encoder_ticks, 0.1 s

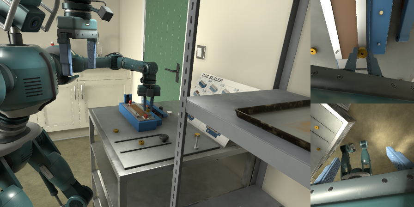R joints 152 35 -120 97 -41 97 -129, 379 -173 383, 0 0 -100, 0 -100 0, 110. L joints 88 64 -87 102 -90 92 151, 451 331 105, -1 0 -100, 92 39 -1, 22. Torso joints 356. Base. Camera 681 -690 481, -18 93 -31, 98 20 5
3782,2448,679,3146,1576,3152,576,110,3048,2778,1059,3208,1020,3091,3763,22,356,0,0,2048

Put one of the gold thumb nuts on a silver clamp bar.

3781,2447,680,3145,1576,3152,576,110,3045,2782,1061,3212,1018,3086,3700,0,356,0,0,2048
